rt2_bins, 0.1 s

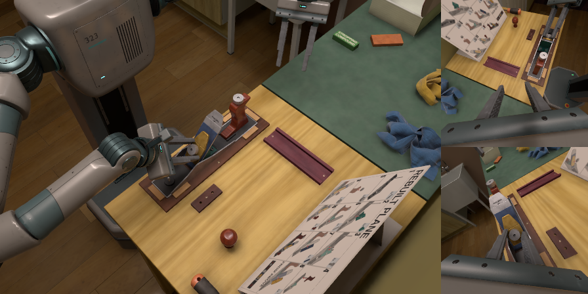R 421 -15 77, 1 71 -71, 80 -43 -41, 38. L 471 323 193, 25 -44 -86, -87 -50 0, 58. Base. Camera 906 -346 959, -41 37 -83, 70 71 -3

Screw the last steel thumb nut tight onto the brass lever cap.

0 128 128 128 125 98 160 180 128 128 128 128 128 128 139 128 128 128
